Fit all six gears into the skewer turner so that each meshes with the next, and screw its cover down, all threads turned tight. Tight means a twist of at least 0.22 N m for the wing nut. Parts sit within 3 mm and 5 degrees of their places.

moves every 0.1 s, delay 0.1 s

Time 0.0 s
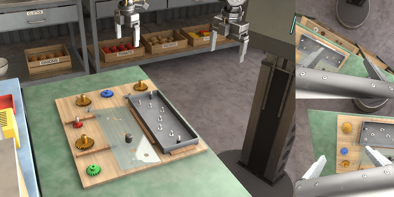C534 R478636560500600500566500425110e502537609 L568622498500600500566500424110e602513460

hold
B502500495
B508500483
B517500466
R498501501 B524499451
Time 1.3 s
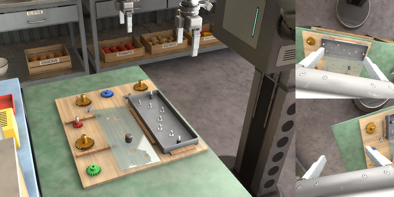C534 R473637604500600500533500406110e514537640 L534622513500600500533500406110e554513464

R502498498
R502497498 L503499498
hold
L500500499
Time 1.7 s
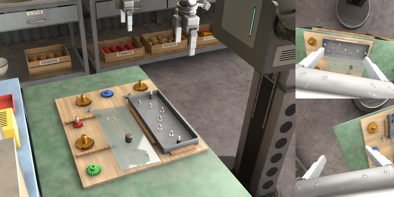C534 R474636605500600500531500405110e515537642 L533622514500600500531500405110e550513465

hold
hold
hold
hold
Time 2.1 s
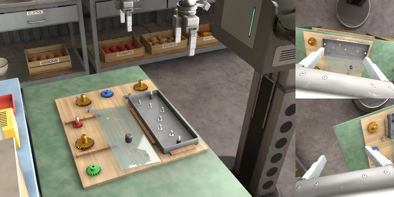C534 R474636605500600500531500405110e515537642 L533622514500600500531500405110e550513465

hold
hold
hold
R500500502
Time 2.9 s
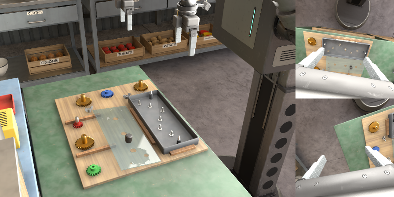C534 R473636608498600499532500405110e517538644 L533622513500600500531500405110e550513465

R500499520499498504500e517505518
R500500523498498504500e520507520
R502502524498497505500e522512523
R503505523497496505500e522517524
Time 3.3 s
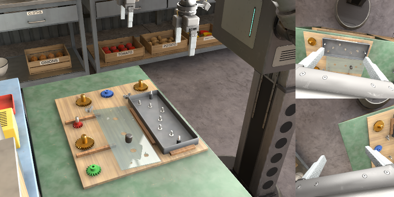C534 R473636617492600496535499406110e523541651 L533622514500600500531500405110e550513465

R503508521497495505500
R503512519497494505500
R503516515497492505500
R503520508496490505500e518537522
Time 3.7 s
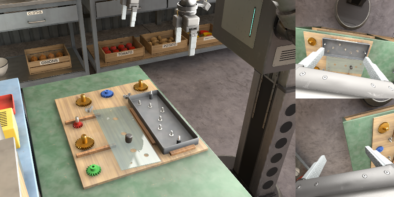C534 R475641626485598490544498410110e535553664 L533622514500600500531500405110e550513465

R503522501496488505500e514542519
R501525493496486506500e509544514
R498527485496484506500e503546509
R496527477496482506500e498546505
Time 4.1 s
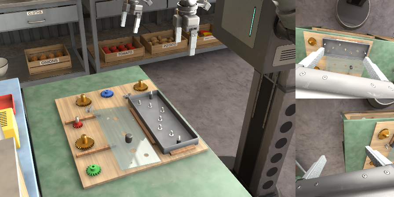C534 R475650625480596481559496419110e539566669 L533622514500600500531500405110e550513465

R494525469497481506500
R491523461497479507500e485546495
R489519456498477508500e480540489
R486513451499476510500e476534485
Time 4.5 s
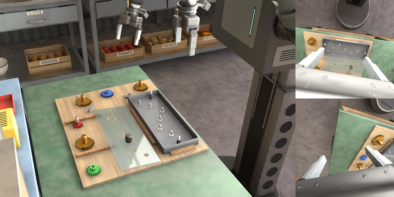C534 R472660611478593470580499440110e536587669 L533622514500600500531500405110e551513465

R487510448500475510500e472530481
R487505447501474510500e470525478
R486500446502474511500e468519475
R487497448503475512500e468513474
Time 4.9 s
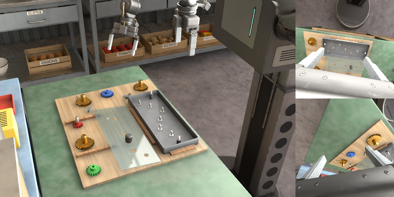C534 R465664586478590462597515479110e520601658 L533622514500600500531500405110e550513465

R488494451504476512500e469507474
R489491454504477512500e470503473
R490489458504478512500e473499474
R492489463505480511500e475497475
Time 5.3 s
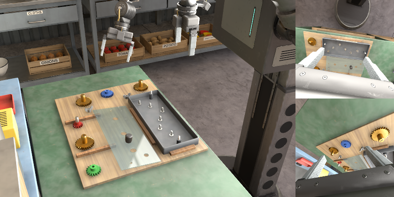C534 R461661569476588459595530510110e510603650 L533622514500600500531500405110e551513465

R493488468505483510500e478495477
R494489473505485510500e481493479
R495490478504488508500e485492483
R496491483503490506500e489493488
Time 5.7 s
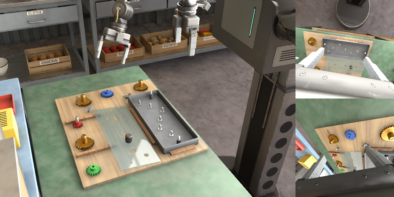C534 R458656555473587460583543537110e499600638 L533622514500600500531500405110e550513465

R497493488503493505500e492496491
R499496492502495503500e494497492
Re498498498
R500500499
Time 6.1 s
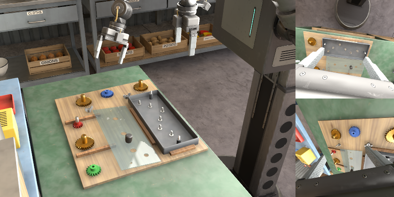C534 R457654551472587460577545544110e497599635 L533622514500600500531500405110e551513465

hold
hold
R493506495505490504460 L493506492500491501460
R485514489512478507460e484494476 L484512483500481501460
R476523482518467508460e476491461 L474518473500471502460
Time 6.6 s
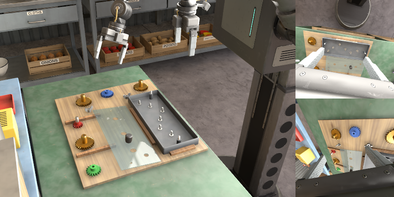C534 R455656550473588461571545554110e494598631 L531624512499600500540500408110e548515463

R469527478522459509460e474494450 L468522466500464503500
R468530477523456509460e474488442 L467525464500461503460
R468530477522456507460e476486434 L467525464500460504460
R468528478521457505474 L467524465500460504468
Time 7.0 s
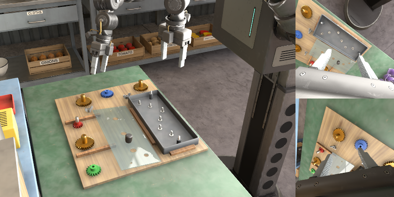C534 R444666542480594474529531591064e485595614 L520632500497600499576502434070e543521457

R470527479519459503500 L468523466501461504500
R474522483516466502500 L468524465501462504500
R481517487511475501500 L467524465502461505500
R490508493506486500500 L467524465502461505500e486534471
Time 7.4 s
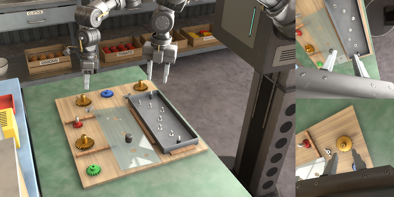C534 R432677534486599491472505596038e480593584 L506642485493600497599506487038e536531447

L468524466502461505500
R500500500 L468524466503460505500
L467523466503460505500e492537474
L467524466503461505500e493539475
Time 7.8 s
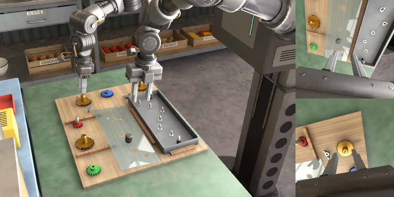C534 R429679532487599494460500592038e480593576 L492653470489599495589512544038e531545436

L467525465504461506500
L466524465504461507500
L467523466505461506500
L467523467505461506500
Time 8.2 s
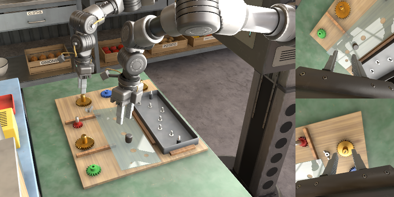C534 R429680532487599494460500592038e480593576 L478663455485599493549514586038e528561427

L466524466506461507500
L466523466506462507500
L467522467506464507500
L473518474505470506500
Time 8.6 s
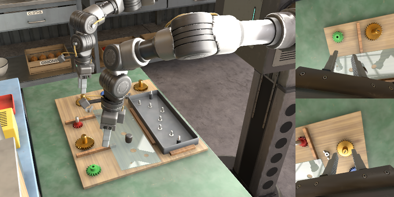C534 R429680532487599494460500592038e480593576 L464674441481598491493507599038e526576425

L480513481504478505500
L488506491502488503500
hold
hold
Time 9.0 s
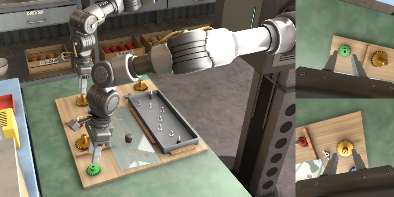C534 R429680532487599494460500592038e480593576 L455680432479597490460500592038e525586428

hold
hold
hold
R500509501
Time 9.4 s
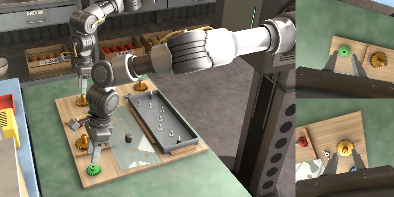C534 R429680532487599494460500592038e480593576 L455680432478597490460500592038e525586428

R500517501
R500523500
R500523499
R501520500
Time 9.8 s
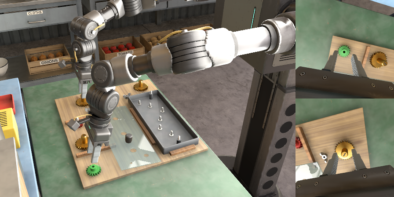C534 R429687532487599495460500592038e480597574 L455680432478597490460500592038e525586428

R500515500
R500507500
R500502500
hold
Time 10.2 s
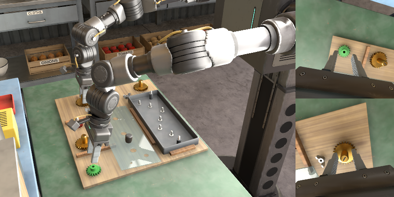C534 R429692532487599494460500592038e481601572 L455680432478597490460500592038e525586428

hold
R500500500500500500462
hold
hold
hold
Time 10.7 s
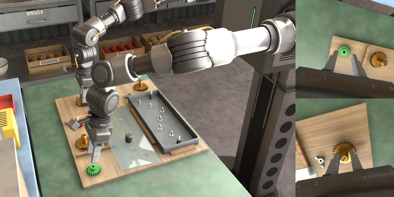C534 R429692532487599494460500592022e481601572 L455680432478597490460500592038e525586428

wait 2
R500497500
R500487500
R500473500
R502460499
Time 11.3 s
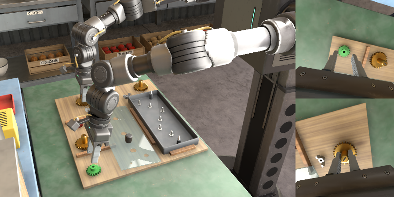C534 R429691532487599495460500592020e481600573 L455680432478597490460500592038e525586428

R507455497
R523466491
R539481485
R548495481500500500500e499492510
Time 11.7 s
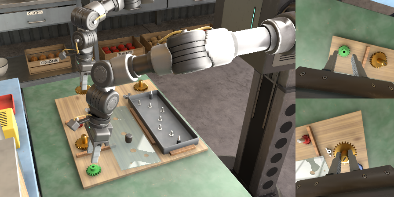C534 R435674530487599494460500592020e479590581 L455680432478597490460500592038e525586428

R551500479e499487501
R553502480e499490495
R554502479e500492491
R554503479e500493483
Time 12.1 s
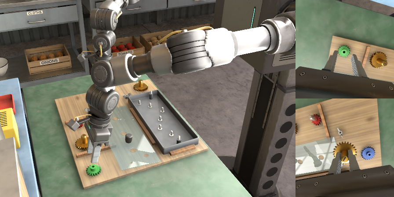C534 R454674522486599494460500592020e479587581 L455680432478597490460500592038e525586428

R552502479e501495479
R554502479e502492473
R553502479e503490468
R554503479e506489463 Le499501500
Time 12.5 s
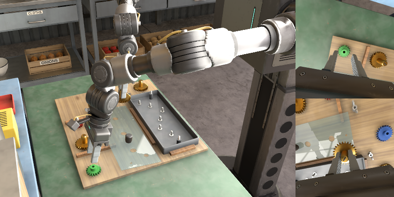C534 R476675513486599494460500592020e479584573 L455679432478597490460500592038e525586428

R553502479e508494461
R552501480e510498459
R550502481e514493455
R542502484e514494460
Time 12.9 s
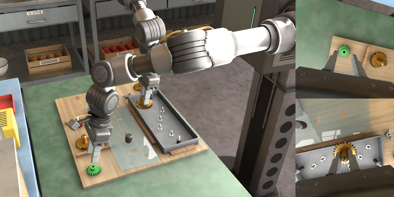C534 R498677505486599494460500592020e483581557 L455680432478597490460500592038e525586428

R531500488e512497470
R517500494
R506500498
hold
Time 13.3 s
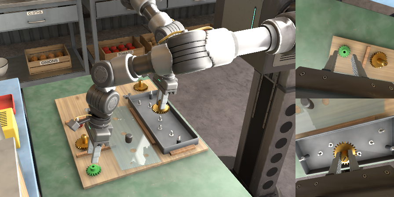C534 R512678499487599494460500592020e487580544 L455680432478597490460500592038e525586428

hold
R499510500 L499508500
R499521499 L498517499
R499523499 L498523500
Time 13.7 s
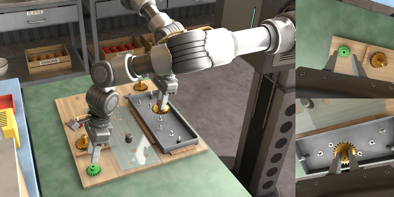C534 R512679499487599494460500592020e487581544 L455681432478597490460500592038e525587429

R499519499 L498523500
R500516500 L500519500
R500514500500500501500 L501514500
R500508500 L500507501
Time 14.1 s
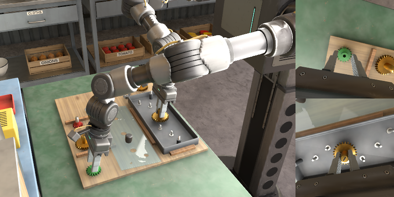C534 R511689499487599494460500592020e488590543 L454691432478597490460500592038e525596433

R500502500
L500500500
hold
R500501500500500500518 L500500500500500500462
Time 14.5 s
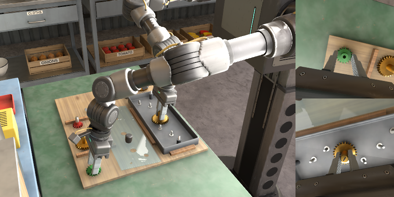C534 R512690499486599494460500592020e488591543 L454692432478597490460500592038e525596433

hold
hold
hold
hold
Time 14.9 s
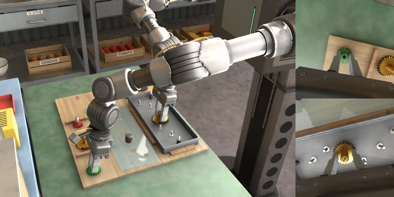C534 R511691499486599494460500592038e488591543 L454692432478597490460500592019e525597433

hold
R501497500 L500497500
R500487500 L500486500
R499476501 L501473500
R496467505 L502462501
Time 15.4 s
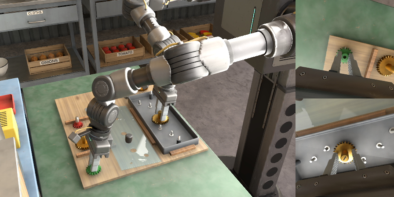C534 R511689499486599494460500592038e488589543 L454690432478597490460500592018e525595432

R490464510 L506458505
R477477520e489477528 L518469517e506467482
R465493529e487489539 L531485529
R460502533e486497548 L538497536
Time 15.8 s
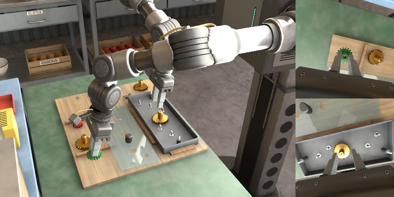C534 R507676503486599494460500592038e485578550 L457675435477597490460500592018e526581425

R458503534e489499548 L540502539
R459503534e492498546 L541503539
R460503534 L542503539
R460503534 L541503539
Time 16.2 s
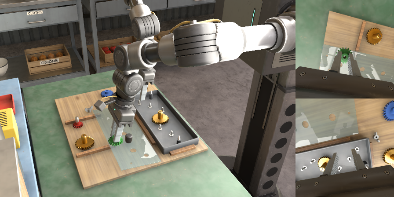C534 R489677518487599495460500592038e480577570 L474675451478597490460500592018e528578421

R460504535 L542504539
R459503534 L541503539e493500517
R459503534 L541503539e492500521
R460503534500500500500 L541503539e491502526
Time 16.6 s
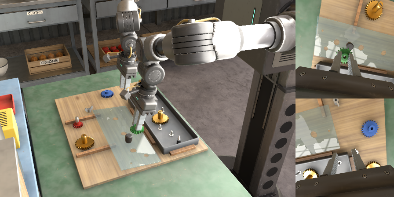C534 R472678532487599494460500592038e479578588 L492676467478597490460500592018e526578425

R462503532 L540503537e491504529
R468501526 L532502531500500500500e492499529
R476501519 L524502523e493493530
R487500511 L514501512e496492520
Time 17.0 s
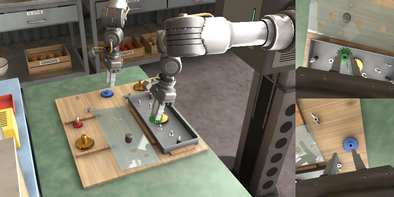C534 R456680545487599494460500592038e480578599 L508677482478597490460500592018e523579437

Le499497507
L501500500
hold
hold
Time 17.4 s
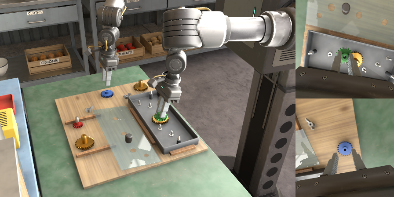C534 R453680548487599494460500592038e481578600 L511677485478597490460500592018e522577442

L500500500
R500505500 L500506500
R500513500 L499517499500498500500
R501520500 L499524499
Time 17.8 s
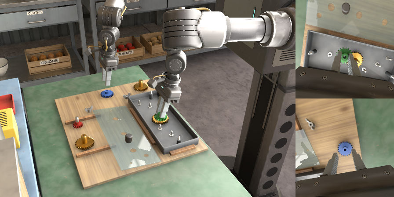C534 R453680548487599494460500592038e481578600 L511678485478597490460500592018e522577442

R500523500 L499523499500498500500
R500522500 L500519500
R500518500 L501516500
R501512500 L500512500
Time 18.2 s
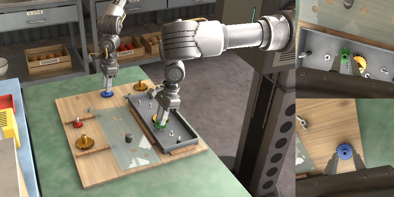C534 R453689548487599494460500592038e480585599 L511687485478597490457500590018e521585443

hold
L500501500
hold
hold
R500500500500500500462 L500500500500500500519
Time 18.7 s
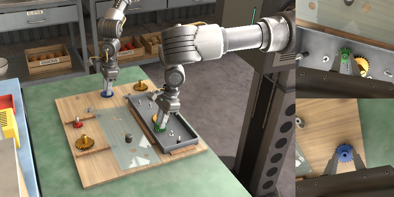C534 R453692548487599494460500592038e480587598 L511690485478597489458500591018e521588443

hold
hold
hold
hold
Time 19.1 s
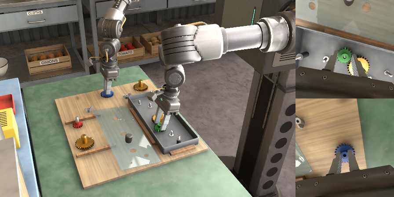C534 R453692548487599494460500592018e480587598 L511690485478597489458500591037e521588443

hold
R500493500 L501493500
R500482500 L501480500e499481500
R501470499 L495469498e500471498
R502461499e501471504 L487464496499500501500
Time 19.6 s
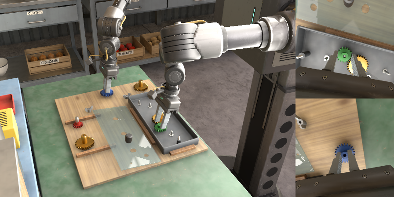C534 R453688548487599494460500592018e481583600 L511685485478597490458500591037e521581443

R510463494e501474501 L474471492499500503500
R524474486e501481498 L458487487498501504500
R538489480 L447501484498501505500
R543497476 L443502483498501506500
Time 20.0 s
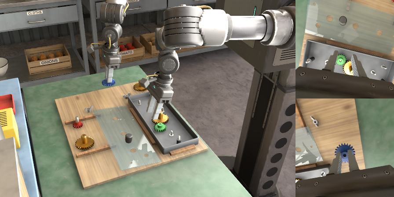C534 R458675545486599494460500592018e481575600 L500676482474596488458500591037e522575440

R545501474 L443502483497501507500
R547503474 L444503483497501507500e498506506
R546503474 L444503484497500507500e498506510
R546503475 L444503484497500506500
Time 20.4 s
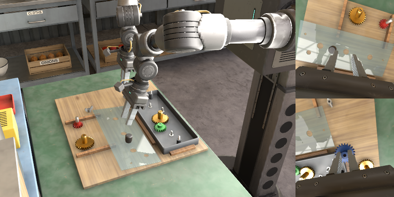C534 R479675533486599494460500592018e479575587 L473677474465592484459500591037e521578442

R546504475 L444504484498501506500
R546503474 L444503484498501507500
R546502474 L450502485497501507500e499525514
R545502475 L461502489498501505500e500528512
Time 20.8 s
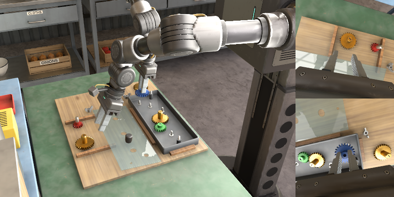C534 R496676524487599494460500592018e479577574 L453678468459589482459500591037e521583447

R541502478 L474502492499500504500
R531501482 L488500497
R521502489
R509501496
